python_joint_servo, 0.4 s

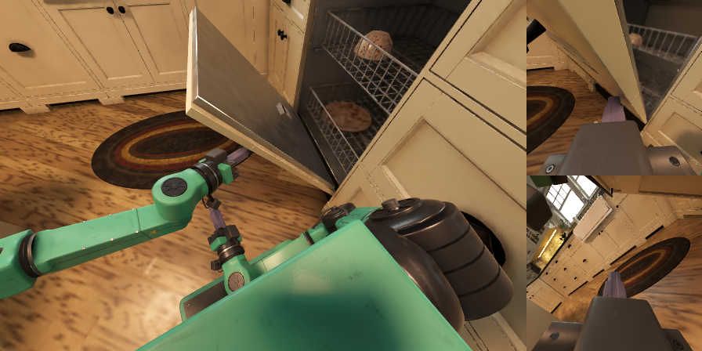R joints 19 25 -95 95 -72 -87 157, 392 1 375, 100 1 -3, -2 -68 -73, 0. L joints 81 36 -111 120 -20 -25 115, 424 -152 522, 45 -84 -29, -80 -52 28, 0. Torso joints 256. Camera 117 -33 876, 50 -26 -83, -46 -89 0
right.servo_j([0.328, 0.433, -1.652, 1.660, -1.249, -1.525, 2.739])
right.gripper.move(0.000)
left.servo_j([1.415, 0.633, -1.934, 2.089, -0.351, -0.437, 2.003])
left.gripper.move(0.000)
torso.move(0.256)

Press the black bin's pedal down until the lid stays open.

right.servo_j([0.377, 0.521, -1.460, 1.725, -1.233, -1.701, 2.684])
left.servo_j([1.654, 0.334, -1.882, 1.946, -0.197, -0.359, 1.982])
